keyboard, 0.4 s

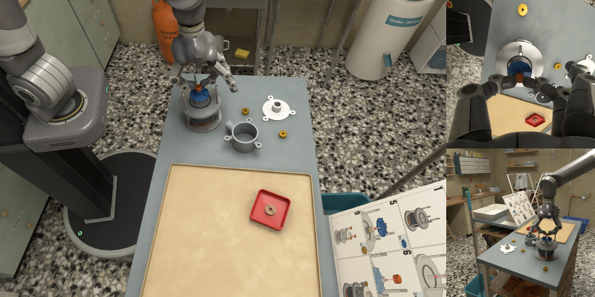R -81 559 565, 0 100 0, 97 0 25, 10, tips 0 -20 159, 30 96 176, 0 13 160, -30 95 176. Camera 1563, -2 85 53, 100 2 0

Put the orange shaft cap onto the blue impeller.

> f7 x10
